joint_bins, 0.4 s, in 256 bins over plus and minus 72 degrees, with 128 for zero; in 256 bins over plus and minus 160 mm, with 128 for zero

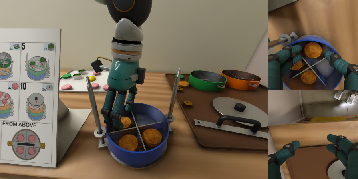R joints 80 80 -81 99 95 -74 -73, 456 -364 103, -1 0 -100, -33 95 0, 57, tips 0 -38 145, 12 37 146, -12 36 146. L joints 110 50 -118 114 -83 55 78, 375 153 60, -6 8 -100, 100 0 -6, 48, tips 0 33 146, 12 -32 147, -12 -32 147. Torso joints 481. Base. Head 24 30. Camera 191 37 260, 79 35 -50, 41 -91 0

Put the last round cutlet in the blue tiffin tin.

128 128 128 128 128 128 128 117 128 128 128 128 128 128 128 128 128 140 135 132 133 141 135 131 98 128 128 128 128 128 128 128 128 128 129 128 128 128 128 128
